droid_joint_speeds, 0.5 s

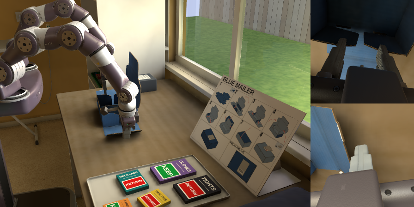R joints 22 48 22 76 21 44 -40, 483 -299 39, -2 28 -96, 2 -96 -28, 0. L joints -11 31 31 84 0 34 -79, 477 110 83, 2 0 -100, -100 -1 -2, 54. Torso joints 664. Base. Camera 321 -1429 667, 23 89 -39, 97 -25 -1

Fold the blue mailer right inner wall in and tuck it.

[-0.07, 0.05, 0.06, -0.02, 0.45, 0.16, -0.29, 1.00, 0.00, 0.00, 0.00, 0.00, 0.00, 0.00, -0.01, 0.41, 0.000, 0.000, 0.000, 0.000]
